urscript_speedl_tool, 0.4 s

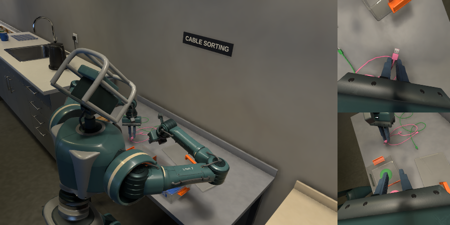R -27 751 1068, -33 76 56, 86 0 51, 30. L -164 866 1266, 5 99 -16, -100 6 1, 14. Base. Camera 917, 3 48 88, 100 -7 0

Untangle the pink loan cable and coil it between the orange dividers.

speedl(in_tool([0.120, -0.089, 0.181, 0.00, 0.00, 0.00]), a=5) # right
rq_move(186) # right
speedl(in_tool([-0.001, 0.072, -0.005, 0.29, 0.71, -1.04]), a=5) # left
rq_move(255) # left
set_base([0.000, 0.000, 0.000])
